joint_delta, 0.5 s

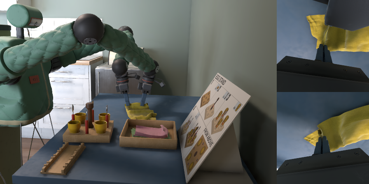R joints 114 10 -119 93 -55 73 54, 713 120 35, -20 -6 -98, 26 -97 0, 2. L joints 116 37 -118 127 88 -72 101, 634 100 35, 20 6 -98, 26 -97 -1, 3. Torso joints 462. Base. Camera 994 -1276 419, -21 95 -22, 98 22 2

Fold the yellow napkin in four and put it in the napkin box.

R496502496521491485513503 L490497496517483503529503 B500500500
